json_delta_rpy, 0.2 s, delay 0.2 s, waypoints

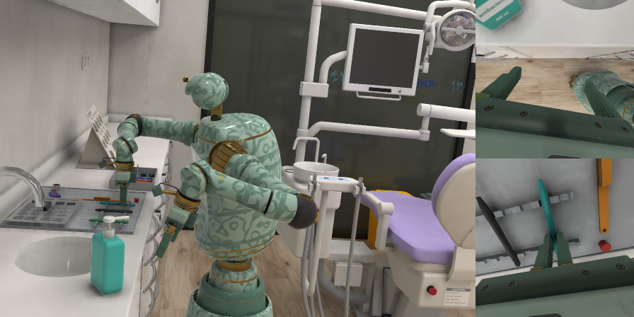R 413 -108 33, -1 0 -100, -14 -99 0, 9. L 304 445 81, 32 -12 -94, -34 -94 0, 110. Base. Camera 450 1788 600, -23 -95 -19, -97 21 9

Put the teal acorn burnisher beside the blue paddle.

{"right": {"position": {"x": 0.3, "y": 0.3, "z": 0.2}, "rotation": {"roll": -0.3, "pitch": 0.2, "yaw": 0.0}, "grip": 0.00}, "left": {"position": {"x": 0.3, "y": 0.2, "z": -0.5}, "rotation": {"roll": 0.1, "pitch": 0.0, "yaw": -0.6}}, "base": {"forward": 0.1, "left": 0.1, "turn_left": 0.0}}
